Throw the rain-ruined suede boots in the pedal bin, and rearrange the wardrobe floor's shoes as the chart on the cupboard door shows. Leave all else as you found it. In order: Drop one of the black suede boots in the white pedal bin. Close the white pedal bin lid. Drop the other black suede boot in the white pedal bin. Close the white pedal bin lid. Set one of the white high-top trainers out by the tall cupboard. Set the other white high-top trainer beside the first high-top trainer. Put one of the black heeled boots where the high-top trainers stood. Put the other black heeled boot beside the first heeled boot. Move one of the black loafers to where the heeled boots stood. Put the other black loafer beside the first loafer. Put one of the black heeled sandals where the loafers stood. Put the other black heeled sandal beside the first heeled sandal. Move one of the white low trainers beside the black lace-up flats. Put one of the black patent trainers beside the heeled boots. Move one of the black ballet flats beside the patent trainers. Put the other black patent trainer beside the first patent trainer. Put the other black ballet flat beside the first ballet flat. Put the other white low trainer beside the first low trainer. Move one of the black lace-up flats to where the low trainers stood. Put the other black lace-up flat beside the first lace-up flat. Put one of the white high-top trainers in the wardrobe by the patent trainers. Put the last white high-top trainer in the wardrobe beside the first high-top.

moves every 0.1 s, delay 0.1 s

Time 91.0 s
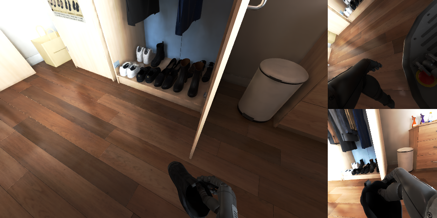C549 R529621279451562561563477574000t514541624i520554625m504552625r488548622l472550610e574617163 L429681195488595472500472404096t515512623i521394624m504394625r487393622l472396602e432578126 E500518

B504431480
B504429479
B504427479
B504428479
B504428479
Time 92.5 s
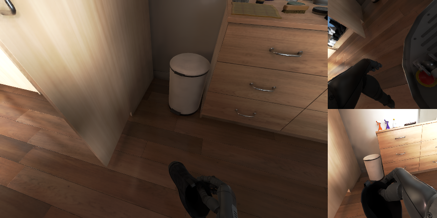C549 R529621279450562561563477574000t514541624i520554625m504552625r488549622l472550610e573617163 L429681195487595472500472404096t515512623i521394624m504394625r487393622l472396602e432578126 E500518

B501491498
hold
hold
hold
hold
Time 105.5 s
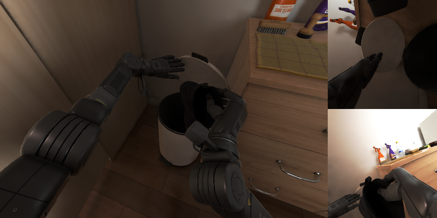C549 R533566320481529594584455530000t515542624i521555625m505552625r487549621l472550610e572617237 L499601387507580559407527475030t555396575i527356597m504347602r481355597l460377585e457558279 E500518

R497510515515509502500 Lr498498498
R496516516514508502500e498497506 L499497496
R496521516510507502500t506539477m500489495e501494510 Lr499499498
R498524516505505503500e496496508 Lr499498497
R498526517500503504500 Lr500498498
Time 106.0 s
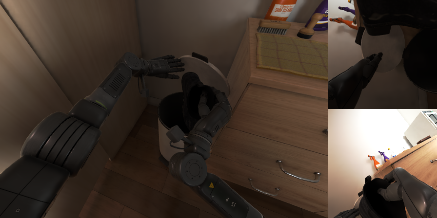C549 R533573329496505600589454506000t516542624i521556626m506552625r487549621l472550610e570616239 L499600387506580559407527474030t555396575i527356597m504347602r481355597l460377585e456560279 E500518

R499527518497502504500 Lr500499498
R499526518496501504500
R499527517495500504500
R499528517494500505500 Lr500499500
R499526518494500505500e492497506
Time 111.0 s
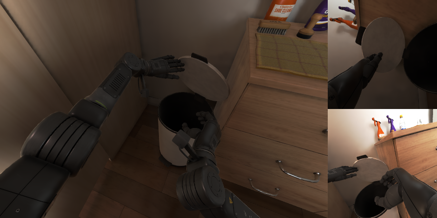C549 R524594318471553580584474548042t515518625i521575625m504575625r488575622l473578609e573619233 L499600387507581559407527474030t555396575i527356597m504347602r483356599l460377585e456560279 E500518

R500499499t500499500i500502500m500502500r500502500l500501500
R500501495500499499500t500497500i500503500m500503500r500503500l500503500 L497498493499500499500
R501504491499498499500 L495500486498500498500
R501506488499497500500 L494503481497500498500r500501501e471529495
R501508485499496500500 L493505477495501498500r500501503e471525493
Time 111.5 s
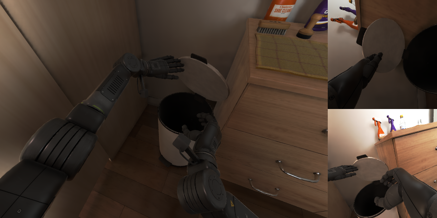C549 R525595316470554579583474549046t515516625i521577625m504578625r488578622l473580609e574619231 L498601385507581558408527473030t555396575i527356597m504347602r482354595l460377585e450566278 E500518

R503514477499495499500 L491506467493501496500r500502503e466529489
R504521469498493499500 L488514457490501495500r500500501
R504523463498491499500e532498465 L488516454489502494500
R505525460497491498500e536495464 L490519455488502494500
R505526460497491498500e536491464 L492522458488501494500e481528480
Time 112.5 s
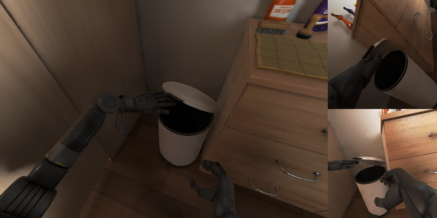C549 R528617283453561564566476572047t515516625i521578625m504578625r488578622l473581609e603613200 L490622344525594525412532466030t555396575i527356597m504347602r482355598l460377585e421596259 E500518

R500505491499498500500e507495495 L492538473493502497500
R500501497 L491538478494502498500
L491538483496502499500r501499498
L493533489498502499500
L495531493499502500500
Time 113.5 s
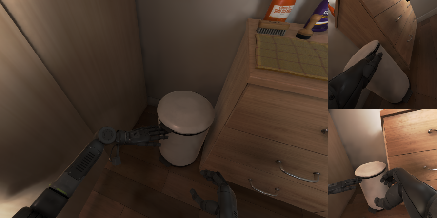C549 R529621278451562561563477574047t515516625i521578625m504578625r488578622l473581609e607611197 L483658327530595510411532468030t555396575i527356597m504347602r483355597l460377585e420609246 E500518

L482503479
L486501483
L493499491r500500501
hold
hold
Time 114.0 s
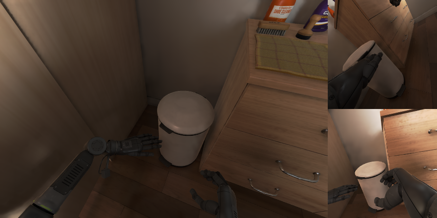C549 R529621278451562561563477574047t515516625i521578625m504578625r488578622l473581609e607611197 L475661318530595510411532468030t555396575i527356597m504347602r482355597l460377585e413611237 E500518

hold
hold
L498502494498497499500
L495505489496494499500
L493507485495491498500
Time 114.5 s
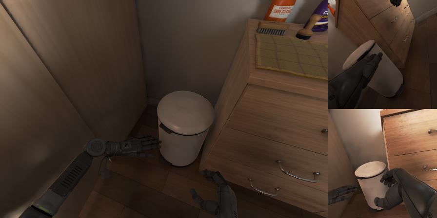C549 R529621278451562561563477574047t515516625i521578625m504578625r488578622l473581609e607611197 L475662317530595509412531465030t555396575i527356597m504347602r482355597l460377585e413611236 E500518

L492507482494489497500
L489509478493487497500
L487509475492485497500
L485509473492484496500
L483508473492484496500
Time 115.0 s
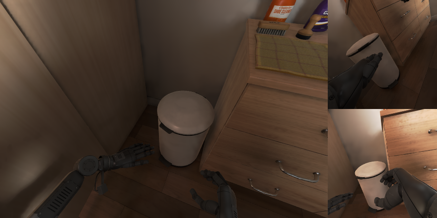C549 R529621278451562561563477574047t515516625i521578625m504578625r488578622l473581609e607611197 L469667306533594505424530442030t555396575i527356597m504347602r482355597l460377585e407614223 E500518

L481507473492483497500e482497466
L479504473493483498500
L477503472493483498500
L475501472494482498500
L474498471494482498500
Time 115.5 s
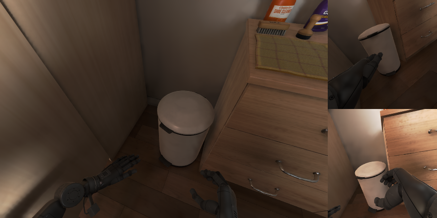C549 R529621278451562561563477574047t515516625i521578625m504578625r488578622l473581609e607611197 L458670291537593503448524418030t555396575i527356597m504347602r482355597l460377585e398612204 E500518

L472496470494482498500
L470493471495482499500
L469490470496482499500
L468486469497482500500e507489449
L468483468497482500500e513489448
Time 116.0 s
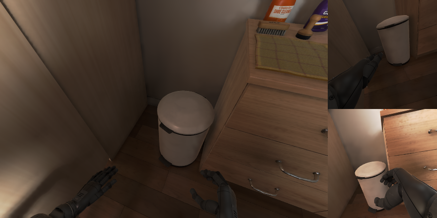C549 R529621279451562561563477574047t515516625i521578625m504578625r488578622l473581609e607611197 L442666276538592508480517404030t555396575i527356597m504347602r482355597l460377585e393606181 E500518

L469482467497483501500
L471484466497485502500
L476489465497487504500
L481496463496490505500
L487504461494494506500
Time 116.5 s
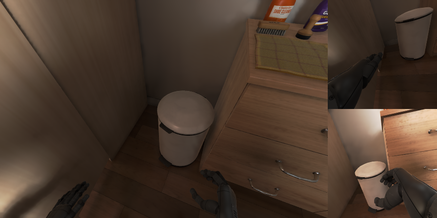C549 R529621279451562561563477574047t515516625i521578625m504578625r488578622l473581609e607611198 L427659258532594514508512401030t555396575i527356597m504347602r482355597l460377585e402598155 E500518

L492511460493497508500
L497518458492499509500
L501524456490501509500
L504526454489503509500
L505524452489504510500
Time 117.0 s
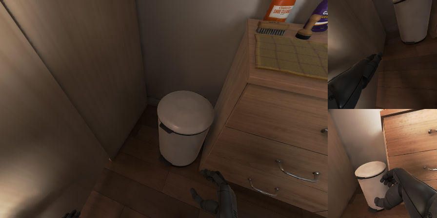C549 R529621279451562561563477574047t515516625i521578625m504578625r488578622l473581609e607611198 L424668235517599500510499400030t555396575i527356597m504347602r482355597l460377585e412591140 E500518

L505521451489504510500
L506519450488504509500
L507517451488505509500
L508514452489505508500
L507511456490505507500e512484488
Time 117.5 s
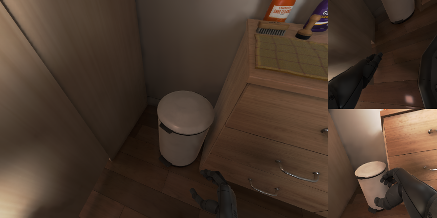C549 R529621279451562561563477574047t515516625i521578625m504578625r488578622l473581609e607611198 L427679209499598479504479402030t555396575i527356597m504347602r482355597l460377585e425585131 E500518

L506508462492504506500e504486493
L504506469493504505500e501488494
L504505475494503504500e500491496
L503502486496502503500e497495498
L501500495
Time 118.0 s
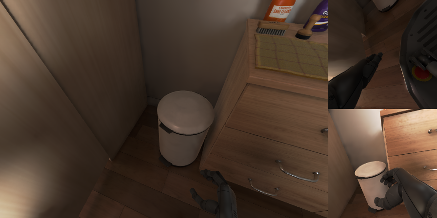C549 R529621279451562561563477574047t515516625i521578625m504578625r488578622l473581609e607611198 L429683191488594467500466406030t555396575i527356597m504347602r482355597l460377585e428578126 E500518

L500500499500500500500
hold
hold
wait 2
L500500501
hold
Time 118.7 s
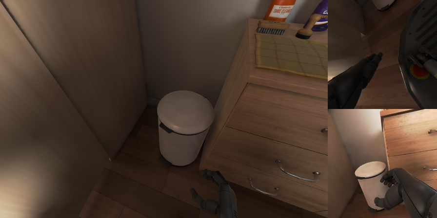C549 R529621279451562561563477574047t515516625i521578625m504578625r488578622l473581609e607611198 L429683190487593466500466406030t555396575i527356597m504347602r482355597l460377585e428577126 E500518

hold
hold
Re497501493
Re490505481
Re483509471
Re479510468
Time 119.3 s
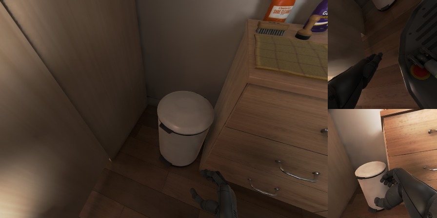C549 R529621279451562561563477574047t515516625i521578625m504578625r488578622l473581609e605612194 L429683191487593466500466406030t555396575i527356597m504347602r482355597l460377585e428578126 E500518

Re476509468
Re477507471
hold
hold
Re498500497
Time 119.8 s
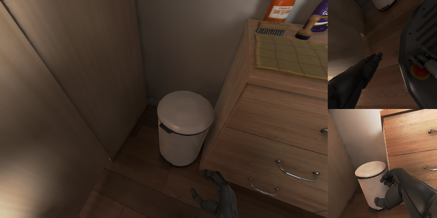C549 R529621279451562561563477574047t515516625i521578625m504578625r488578622l473581609e595616180 L429683191487593466500466406030t555396575i527356597m504347602r482355597l460377585e428577126 E500518

hold
hold
hold
B497503501
B493508503
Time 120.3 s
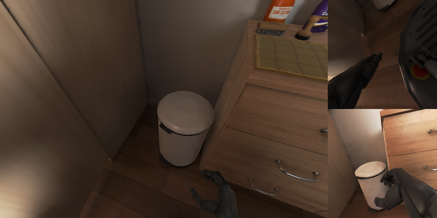C549 R529621279451562561563477574047t515516625i521578625m504578625r488578622l473581609e594616180 L429683191487593466500466406030t555396575i527356597m504347602r482355597l460377585e428578126 E500518

B489514506
B485520508
B480525511
B476530512
B472535514
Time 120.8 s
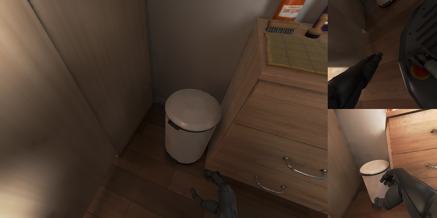C549 R529621279451562561563477574047t515516625i521578625m504578625r488578622l473581609e594616179 L429683190487593466500466406030t555396575i527356597m504347602r482355597l460377585e428578126 E500518

B469539516
B465543519
B462546520
B460549520
B459551521
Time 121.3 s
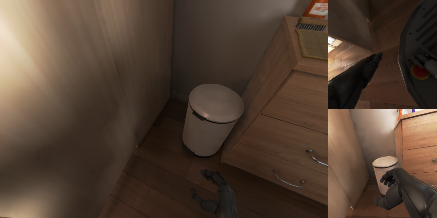C549 R529621279451562561563477574047t515516625i521578625m504578625r488578622l473581609e594616180 L429683191487593466500466406030t555396575i527356597m504347602r482355597l460377585e428578126 E500518

B456553523
B455555523
B454557524
B453557524
B453556524
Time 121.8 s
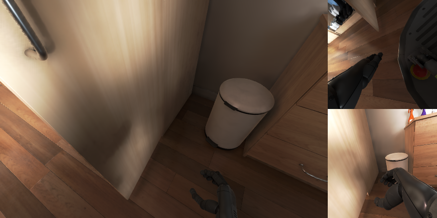C549 R529621279451562561563477574047t515516625i521578625m504578625r488578622l473581609e594616180 L429683191487593466500466406030t555396575i527356597m504347602r482355597l460377585e428578126 E500518

B454556523
B455556523
B457554523
B458552522
B460548520
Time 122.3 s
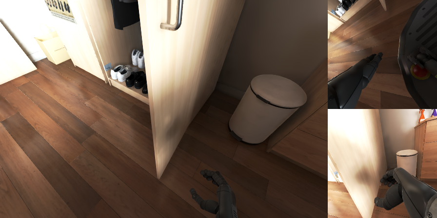C549 R529621279451562561563477574047t515516625i521578625m504578625r488578622l473581609e594616180 L429683191487593466500466406030t555396575i527356597m504347602r482355597l460377585e428578126 E500518

B462545519
B465543518
B469539516
B473534514
B477529513
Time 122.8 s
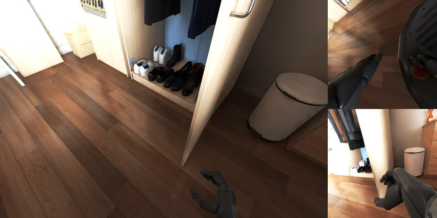C549 R529621279451562561563477574047t515516625i521578625m504578625r488578622l473581609e594616180 L429683191487593467500466406030t555396575i527356597m504347602r482355597l460377585e428578127 E500518

B481524511
B484520508
B488514505
B493508503
B498503502
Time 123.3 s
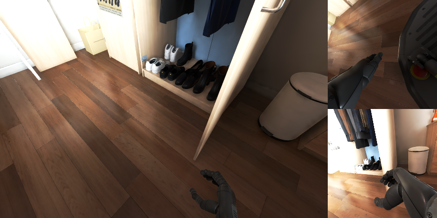C549 R529621279451562561563477574047t515516625i521578625m504578625r488578622l473581609e594616180 L429683191487593467500466406030t555396575i527356597m504347602r482355597l460377585e428578127 E500518

B504503502
B509505503
B515509504
B522513506
B528517509
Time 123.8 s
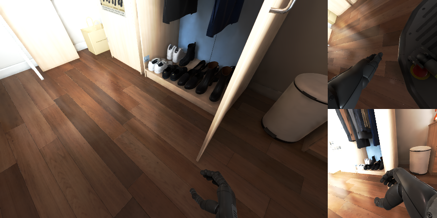C548 R529621279451562561563477574047t515516625i521578625m504578625r488578622l473581609e594616180 L429683191487593467500466406030t555396575i527356597m504347602r482355597l460377585e428578127 E500518

B533520511
B538523512
B542526513
B546529515
B551532516
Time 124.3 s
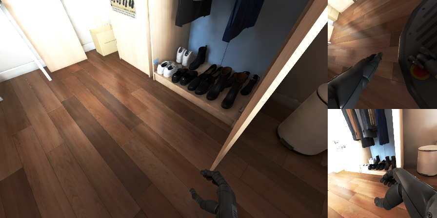C549 R529621279451562561563477574047t515516625i521578625m504578625r488578622l473581609e594616180 L429683191487593466500466406030t555396575i527356597m504347602r482355597l460377585e428578127 E500518

B555533517
B557535518
B559537519
B561538519
B563538520
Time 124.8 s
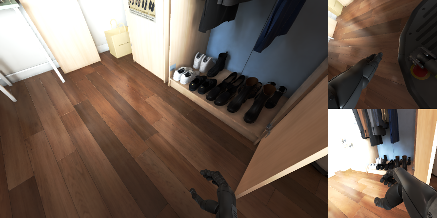C549 R529621279451562561563477574047t515516625i521578625m504578625r488578622l473581609e594616180 L429683191487593466500466406030t555396575i527356597m504347602r482355597l460377585e428578126 E500518

B563539520
B562539520
B561538519
B560537519
B559536519
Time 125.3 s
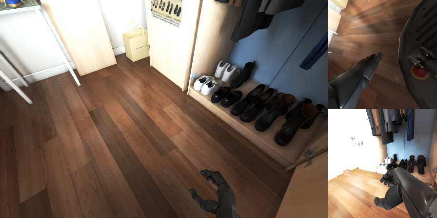C549 R529621279451562561563477574047t515516625i521578625m504578625r488578622l473581609e594616180 L429683191487593466500466406030t555396575i527356597m504347602r482355597l460377585e428578126 E500518

B557535518
B553533516
B549531515
B545528515
B541525514
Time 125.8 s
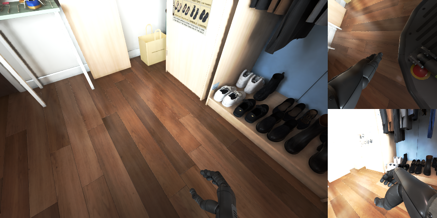C549 R529621279451562561563477574047t515516625i521578625m504578625r488578622l473581609e594616179 L429683190487593466500466406030t555396575i527356597m504347602r482355597l460377585e428577126 E500518

B536522511
B532519509
B526515508
B520512507
B514508505
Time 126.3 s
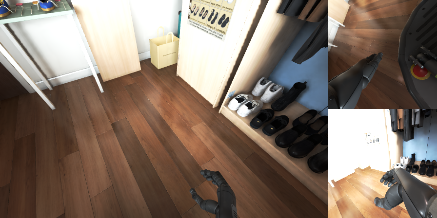C549 R529621279451562561563477574047t515516625i521578625m504578625r488578622l473581609e594616179 L429683190487593466500466406030t555396575i527356597m504347602r482355597l460377585e428577126 E500518

B507504502
B503501499
B507498495
B515496489
B524493483
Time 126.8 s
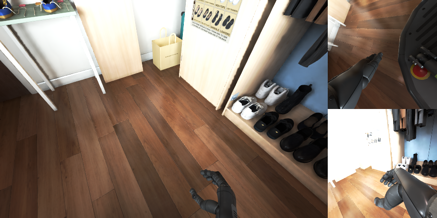C548 R529621279451562561563477574047t515516625i521578625m504578625r488578622l473581609e594616181 L429683191487593467500466406030t555396575i527356597m504347602r482355597l460377585e428578127 E500518

B532491477
B540489472
B547487467
B552485463
B557483459
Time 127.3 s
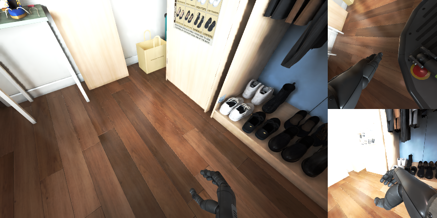C548 R529621279451562561563477574047t515516625i521578625m504578625r488578622l473581609e594616180 L429683191487593467500466406030t555396575i527356597m504347602r482355597l460377585e428578127 E500518

B562481455
B564480453
B567479451
B568479451
B568479451
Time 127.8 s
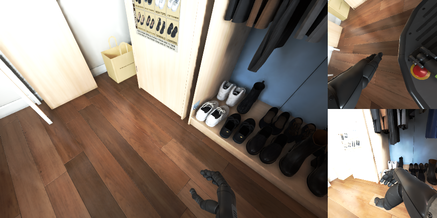C549 R529621279451562561563477574047t515516625i521578625m504578625r488578622l473581609e594616180 L429683191487593466500466406030t555396575i527356597m504347602r482355597l460377585e428578127 E500518

B566479452
B564480454
B562481456
B558483459
B552485462
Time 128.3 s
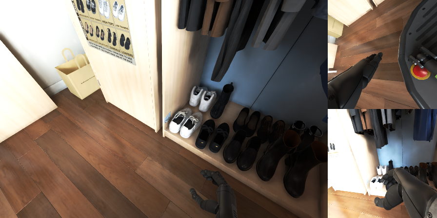C549 R529621279451562561563477574047t515516625i521578625m504578625r488578622l473581609e594616180 L429683191487593466500466406030t555396575i527356597m504347602r482355597l460377585e428578126 E500518

B546487467
B539488471
B532491477
B524493483
B516496489
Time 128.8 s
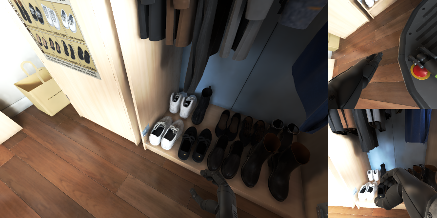C549 R529621279451562561563477574047t515516625i521578625m504578625r488578622l473581609e594616179 L429683190487593466500466406030t555396575i527356597m504347602r482355597l460377585e428577126 E500518

B507498494
hold
hold
hold
hold
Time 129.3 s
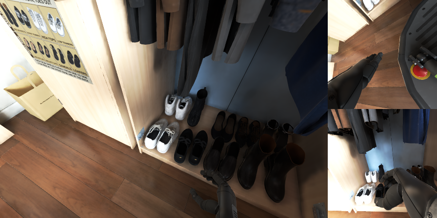C549 R529621279451562561563477574047t515516625i521578625m504578625r488578622l473581609e594616180 L429683191487593466500466406030t555396575i527356597m504347602r482355597l460377585e428578127 E500518

hold
hold
E500501
E500514
E500541
E500572
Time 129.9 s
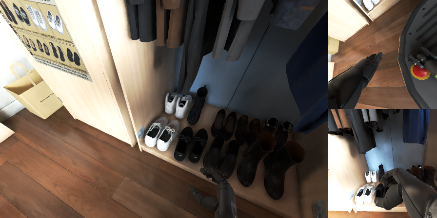C550 R529621279451562561563477574047t515516625i521578625m504578625r488578622l473581609e594616180 L429683191487593466500466406030t555396575i527356597m504347602r482355597l460377585e428577127 E500520

E500593
E500593
E500571
hold
hold
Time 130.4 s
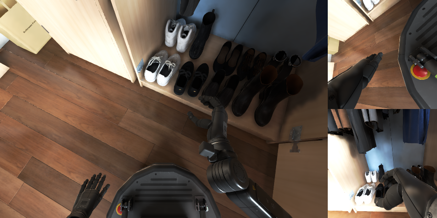C574 R529613287451562561563477574047t515516625i521578625m504578625r488578622l473581609e594608187 L429675198487593466500466406030t555396575i527356597m504347602r482355597l460377585e428570134 E500544

hold
hold
hold
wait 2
R506505504499502499500
R513512508497505497500
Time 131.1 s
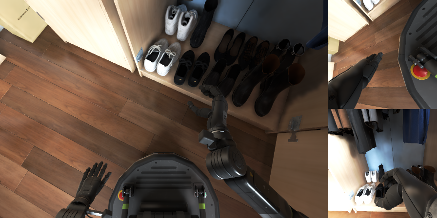C577 R529613288451562561563477574047t515515625i521578625m504578625r488578622l473581609e594608188 L429675199487593466500466406030t555396575i527356597m504347602r482355597l460377585e428569135 E500546

R518516511496507496500
R521518513496508496500
R525521516495509495500e498503509
R530524518494511494500e497504511
R533525518494513493500e495505512
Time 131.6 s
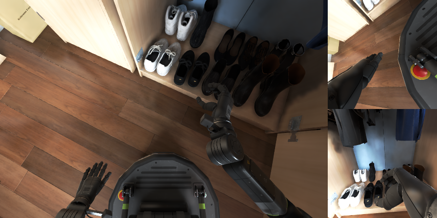C577 R541624295465570562571477567047t515516625i521578625m504578625r488578622l473581609e593609191 L429675199487593466500466406030t555396575i527356597m504347602r482355597l460377585e428569135 E500546

R535526518493514493500e493506512
R537524517493514494500e493506513
R539523516493515494500e493506513
R540521514493515494500e493506514
R540519512493515495500e493505515
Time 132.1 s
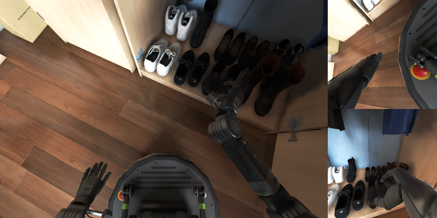C577 R561638304489581558584476549047t515516625i521578625m504578625r488578622l473581609e590612197 L429675199487593466500466406030t555396575i527356597m504347602r482355597l460377585e428569135 E500546

R538518510493515495500e494504515
R536515509494514496500e494504515
R532512507495513497500e495503514
R528510505496511497500
R523507504497509497500
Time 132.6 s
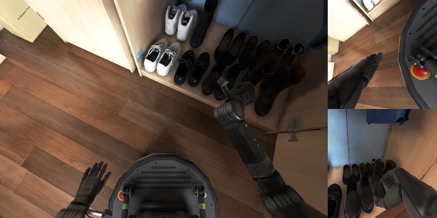C577 R581647308509587549592474530047t515516625i521578625m504578625r488578622l473581609e587614205 L429675199487593466500466406030t555396575i527356597m504347602r482355597l460377585e428569135 E500546

R519506503497508498500
R511503502498505499500
hold
hold
hold
B502500501
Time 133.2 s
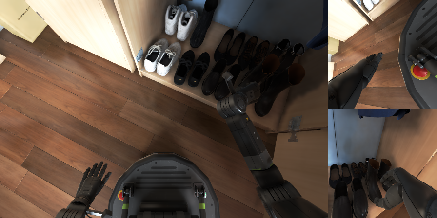C577 R588649310515588545594473522047t515515625i521578625m504578625r488578622l473581609e585614208 L429675199487593466500466406030t555396575i527356597m504347602r482355597l460377585e428569135 E500546

B508499504
B518498508
B529498512
B538497516
B546496520
